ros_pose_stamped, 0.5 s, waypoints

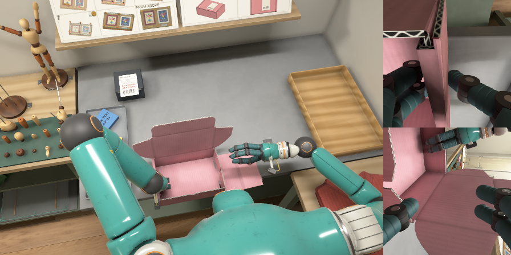R 358 -81 934, 15 96 -24, -3 24 97, 59, tips 0 -39 145, 12 38 146, -12 37 146. L 357 204 817, 32 -3 -95, 8 100 0, 3, tips 0 7 143, 12 -15 146, -12 -12 147. Base. Camera -94 170 1944, 51 -11 -85, -20 -98 1
right_pose: {position: {x: 0.3579, y: -0.0814, z: 0.9344}, orientation: {x: 0.034, y: 0.786, z: 0.614, w: 0.070}}
right_gripper: {position: 0.0592}
right_thumb: {thumb_x: 0.0000, thumb_y: -0.0390, thumb_z: 0.1453}
right_index: {index_x: 0.0115, index_y: 0.0376, index_z: 0.1461}
right_middle: {middle_x: -0.0115, middle_y: 0.0371, middle_z: 0.1465}
left_pose: {position: {x: 0.3567, y: 0.2043, z: 0.8170}, orientation: {x: 0.042, y: 0.986, z: -0.006, w: 0.164}}
left_gripper: {position: 0.0035}
left_thumb: {thumb_x: 0.0000, thumb_y: 0.0071, thumb_z: 0.1425}
left_index: {index_x: 0.0115, index_y: -0.0145, index_z: 0.1457}
left_middle: {middle_x: -0.0115, middle_y: -0.0125, middle_z: 0.1468}
base: {forward: 0.0000, left: 0.0000, turn_left: 0.000}

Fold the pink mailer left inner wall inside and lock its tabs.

right_pose: {position: {x: 0.3477, y: -0.0917, z: 0.9071}, orientation: {x: 0.225, y: 0.722, z: 0.654, w: 0.004}}
right_gripper: {position: 0.0598}
right_thumb: {thumb_x: 0.0000, thumb_y: -0.0396, thumb_z: 0.1454}
right_index: {index_x: 0.0115, index_y: 0.0380, index_z: 0.1462}
right_middle: {middle_x: -0.0115, middle_y: 0.0374, middle_z: 0.1465}
left_pose: {position: {x: 0.3604, y: 0.2333, z: 0.8164}, orientation: {x: 0.056, y: 0.985, z: -0.009, w: 0.164}}
left_gripper: {position: 0.0000}
left_thumb: {thumb_x: 0.0000, thumb_y: -0.0051, thumb_z: 0.1374}
left_index: {index_x: 0.0115, index_y: -0.0015, index_z: 0.1407}
left_middle: {middle_x: -0.0115, middle_y: 0.0066, middle_z: 0.1378}
